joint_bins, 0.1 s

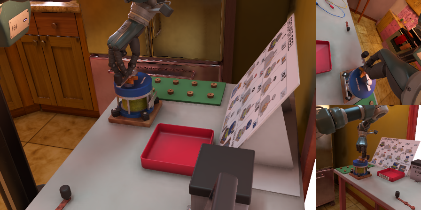R joints 112 25 -122 91 -58 105 21, 465 -136 167, 0 -2 -100, -81 -59 1, 0, tips 24 47 119, 22 52 125, 8 60 127, -10 43 56, -22 42 51. Torso joints 716. Base. Camera 642 -950 554, -10 85 -52, 99 8 -6

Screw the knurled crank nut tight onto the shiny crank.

127 128 128 124 133 128 136 0 128 128 128 128 128 128 128 128 128 128 128 128 128 128 128 128 128 128 128
